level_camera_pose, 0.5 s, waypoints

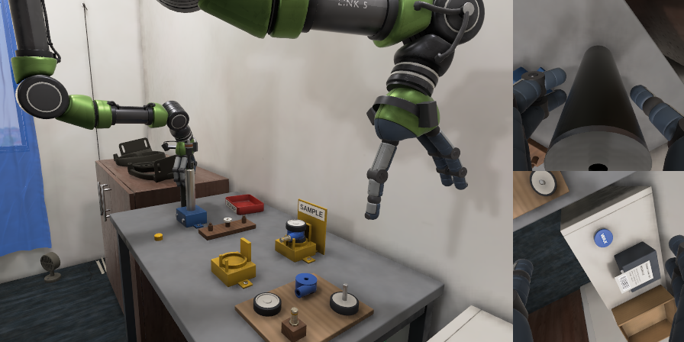R 233 127 439, 24 97 4, 93 -24 30, 126, tips 0 -75 146, 12 74 147, -12 74 147. L -242 264 1065, 0 100 0, 24 0 97, 62, tips 0 40 146, 12 -39 146, -12 -39 147. Base. Camera 366, 0 21 98, 100 -1 0
R558532360524597504593476530126t500500500i500500500m500500500 L439566516500600500524500597062t500500500i500500500m500500500 B500500500

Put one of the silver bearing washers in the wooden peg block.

L439547516500600500524500597062
